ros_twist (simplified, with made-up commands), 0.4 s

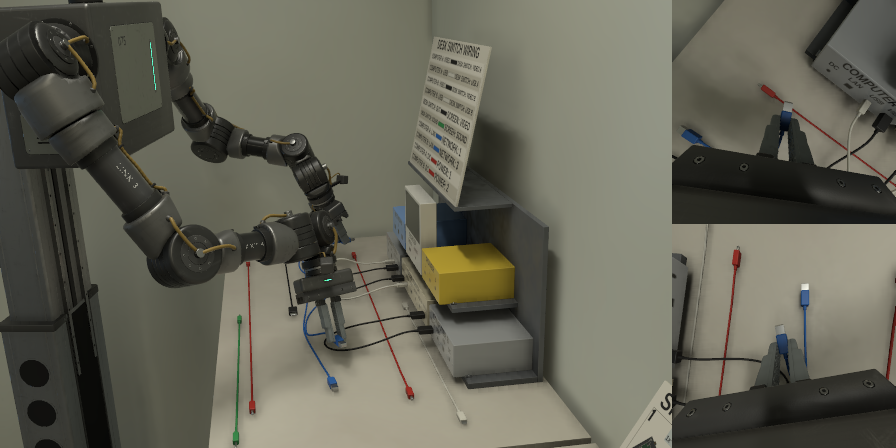R 487 -55 861, 22 -36 -91, -85 -53 0, 13. L 449 498 876, 34 26 -90, 59 -81 -1, 13. Base. Camera 650 -1346 1486, -11 95 -29, 99 10 -5

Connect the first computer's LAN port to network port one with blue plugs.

right_twist: {linear: {x: 0.000, y: 0.000, z: 0.000}, angular: {x: 0.00, y: 0.00, z: 0.00}}
right_gripper: {position: 0.000}
left_twist: {linear: {x: 0.071, y: -0.073, z: -0.004}, angular: {x: -0.02, y: 0.00, z: -0.65}}
left_gripper: {position: 0.000}
cmd_vel: {linear: {x: 0.000, y: 0.000}, angular: {z: 0.000}}
